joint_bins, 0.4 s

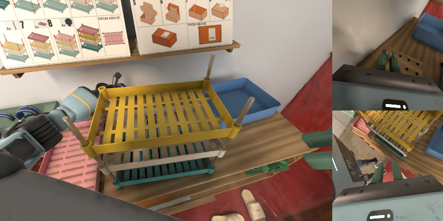R joints 99 48 -29 138 -65 96 20, 297 -147 459, 15 55 -82, 96 -27 0, 24. L joints 74 38 -56 47 -57 30 -69, 739 342 125, 77 -48 -42, -53 -85 0, 10. Torso joints 455. Base. Head 15 46. Camera 162 21 622, 67 18 -72, 26 -97 0

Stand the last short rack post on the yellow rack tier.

128 128 128 128 128 128 128 55 106 172 134 199 132 113 144 0 128 128 128 128 128 128
